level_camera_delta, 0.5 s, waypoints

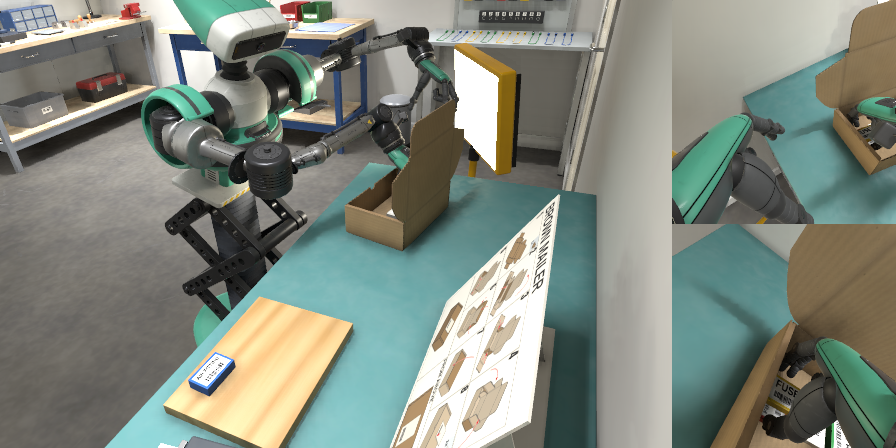R 177 584 1069, 2 100 0, 81 -2 -59, 56, tips 15 10 124, 24 81 125, 6 81 126, -10 39 64, -21 39 59. L 240 430 1280, -25 90 -35, -81 1 59, 96, tips 15 12 123, 24 -106 124, 6 -106 125, -10 -40 66, -21 -39 60. Base. Camera 616, -3 53 85, 100 5 0

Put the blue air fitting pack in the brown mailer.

R484440478500500500499t500501500m501500500r500501501l500500500 L500500499t501501500i500500500m500500500l500500500 B500501500
